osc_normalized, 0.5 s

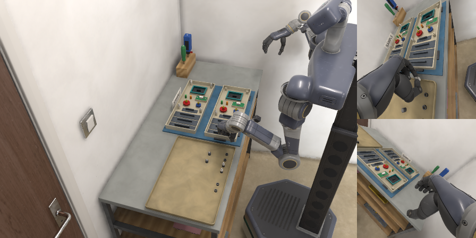R 353 -386 231, 11 22 -97, 84 50 21, 66, tips 14 6 125, 21 87 126, 4 87 125, -12 88 122, -28 89 109. L 343 202 77, -1 0 -100, -73 68 1, 1, tips 18 -34 106, 19 -56 108, 6 -44 65, -10 -42 58, -22 -41 53. Base. Camera -84 1281 1228, 41 -63 -66, -86 -51 -5

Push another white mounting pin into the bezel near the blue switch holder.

[0.001, -0.002, -0.001, 0.000, 0.000, 0.000, -0.38, 0.000, 0.000, 0.000, 0.000, 0.000, 0.000, 0.000, 0.000, 0.000, 0.000, 0.000, 0.000, 0.000, 0.000, 0.000, 0.131, -0.699, 0.001, 0.003, -0.010, -0.155, 1.00, 0.003, -0.024, -0.016, 0.001, 0.014, -0.009, 0.000, -0.006, -0.006, 0.000, 0.000, -0.006, -0.004, -0.008, -0.002, 0.000, 0.000, 0.000]
